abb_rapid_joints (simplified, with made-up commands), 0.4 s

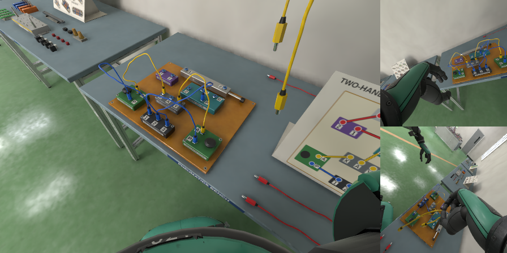R joints 128 60 -64 99 123 -98 4, 353 -188 1353, 1 4 -100, 58 81 4, 0, tips 17 39 106, 19 52 107, 7 45 63, -10 43 56, -22 42 51. L joints 98 99 -75 117 119 -57 -14, 427 317 1134, 12 -28 -95, -82 51 -26, 31, tips 15 -24 124, 23 -70 125, 6 -70 125, -10 -40 66, -21 -39 60. Torso joints 272. Base. Head -11 49. Camera 115 -15 1316, 57 -13 -81, -20 -98 2
T_ROB_R: MoveAbsJ [127.5,59.9,-64.1,99.5,122.8,-97.6,3.9], v10, fine, tool0;
T_ROB_R: g_MoveTo 0.0;
T_ROB_R: Set_thumb [17.3,39.0,106.5];
T_ROB_R: Set_index [19.1,52.4,107.3];
T_ROB_R: Set_middle [6.6,44.7,63.1];
T_ROB_R: Set_ring [-10.1,42.8,56.1];
T_ROB_R: Set_little [-22.0,41.9,51.1];
T_ROB_L: MoveAbsJ [98.3,99.0,-75.4,117.4,119.1,-56.9,-13.7], v10, fine, tool0;
T_ROB_L: g_MoveTo 31.2;
T_ROB_L: Set_thumb [15.1,-23.9,124.4];
T_ROB_L: Set_index [23.3,-69.9,125.2];
T_ROB_L: Set_middle [5.9,-70.3,125.2];
T_ROB_L: Set_ring [-9.9,-40.0,66.5];
T_ROB_L: Set_little [-20.8,-39.3,59.7];
Set_torso [271.8];
Set_base [0.0,0.0,0.0];
Set_head [-11.4,48.8];

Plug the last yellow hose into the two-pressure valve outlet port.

T_ROB_R: MoveAbsJ [127.5,59.8,-64.1,99.4,122.8,-97.7,3.9], v100, fine, tool0;
T_ROB_R: Set_thumb [18.4,45.6,102.8];
T_ROB_R: Set_index [20.0,47.4,104.6];
T_ROB_R: Set_middle [6.6,44.7,63.0];
T_ROB_R: Set_ring [-10.6,42.2,55.7];
T_ROB_R: Set_little [-21.3,41.0,51.4];
T_ROB_L: MoveAbsJ [98.3,99.0,-75.5,117.3,119.2,-56.9,-13.8], v400, fine, tool0;
T_ROB_L: g_MoveTo 31.7;
T_ROB_L: Set_thumb [14.9,-23.1,124.4];
T_ROB_L: Set_index [23.3,-70.0,125.2];
T_ROB_L: Set_middle [5.9,-70.0,125.4];
T_ROB_L: Set_ring [-10.0,-40.0,66.5];
T_ROB_L: Set_little [-21.0,-39.4,59.5];
Set_base [85.8,69.4,-12.1];
